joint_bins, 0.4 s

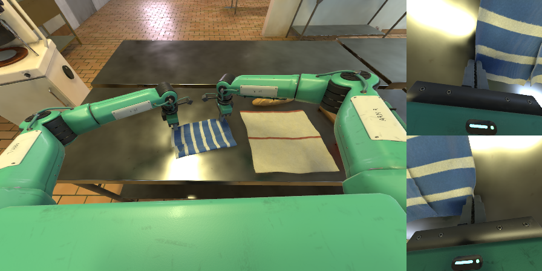R joints 85 27 -104 86 -92 74 -41, 627 -115 14, -2 1 -100, 98 19 -2, 3. L joints 69 33 -83 97 -107 88 -15, 577 125 14, -2 -1 -100, -98 -20 2, 2. Torso joints 707. Base. Camera 127 -2 586, 57 -2 -82, -3 -100 0

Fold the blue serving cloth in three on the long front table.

136 133 132 141 132 136 134 12 135 131 132 139 135 137 134 9 128 128 128 128
